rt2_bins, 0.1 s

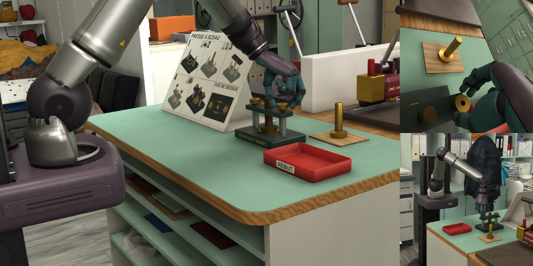R 613 117 113, -1 2 -100, 80 -60 -2, 32, tips 15 23 124, 23 70 126, 6 70 126, -10 40 66, -22 40 59. Camera -53 -908 382, 38 89 -27, 91 -41 -7

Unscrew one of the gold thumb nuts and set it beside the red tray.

0 128 128 128 128 128 86 170 128 128 128 128 128 128 128 128 128 128 128 128 128 128 128
